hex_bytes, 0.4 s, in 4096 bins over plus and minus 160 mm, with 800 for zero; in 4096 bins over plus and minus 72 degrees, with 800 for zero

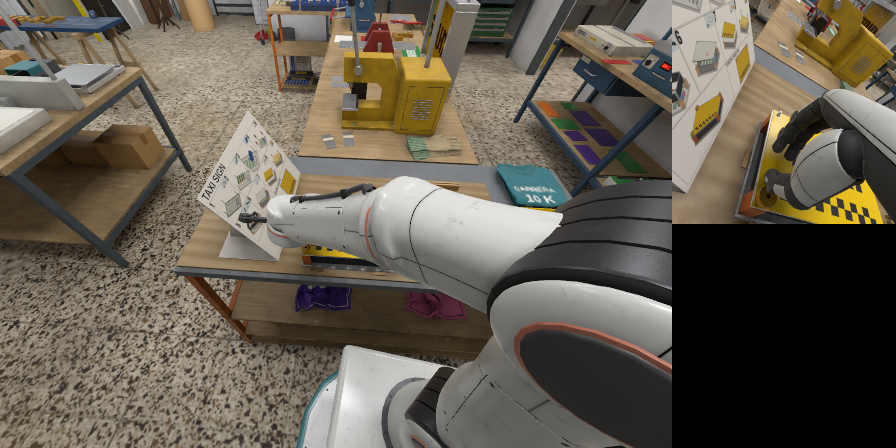R -73 604 454, -2 100 8, 25 -7 97, 27, tips 27 46 175, 33 94 178, 9 94 178, -14 57 94, -30 55 84. Base. Head 11 51. Camera 708, 0 78 63, 100 0 0

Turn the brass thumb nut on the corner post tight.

79371C7EB800800800BF47CA7CA80A800800800800800800800800800800800800800800800800800
